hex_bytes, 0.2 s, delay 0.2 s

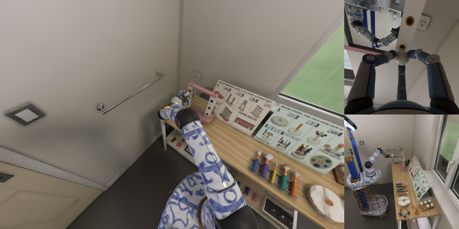R 102 578 681, 65 -1 76, -73 -27 62, 29, tips 0 -21 146, 20 12 146, -19 12 147. Base. Head 22 50. Camera 809, 0 77 64, 100 0 0

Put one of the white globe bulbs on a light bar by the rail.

7FA81383C7EE81A7E9E6A800800800800800800800800800800800800800800
